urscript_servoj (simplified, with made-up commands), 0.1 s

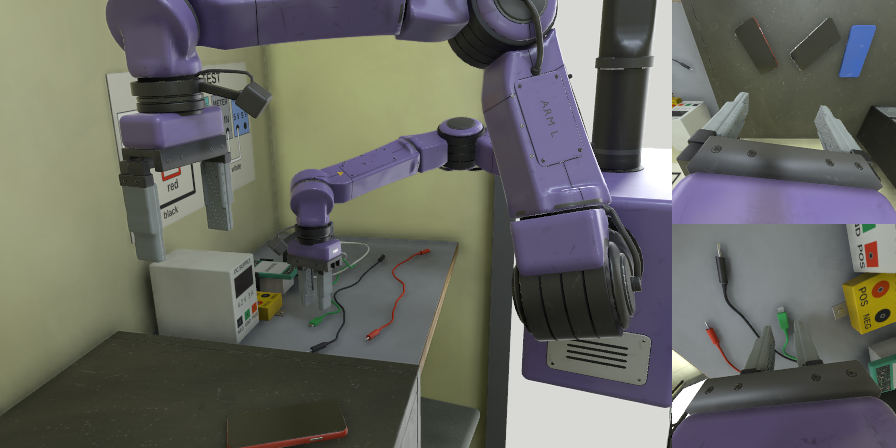R joints 102 21 73 81 76 92 -54, 549 -56 48, 0 3 -100, 99 -12 0, 29. L joints 165 -15 -42 92 54 -105 -8, 424 406 339, 0 0 -100, 0 100 0, 94. Torso joints 737. Base. Camera 22 838 512, 45 -85 -29, -89 -46 -5
right: servoj([1.7733, 0.3670, 1.2662, 1.4193, 1.3310, 1.6101, -0.9352])
right: rq_move(175)
left: servoj([2.8822, -0.2545, -0.7378, 1.5985, 0.9406, -1.8366, -0.1404])
left: rq_move(0)
set_torso([0.737])
set_base([0.000, 0.000, 0.0000])

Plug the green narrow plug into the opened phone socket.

right: servoj([1.7536, 0.3720, 1.2645, 1.4180, 1.3302, 1.5885, -0.9442])
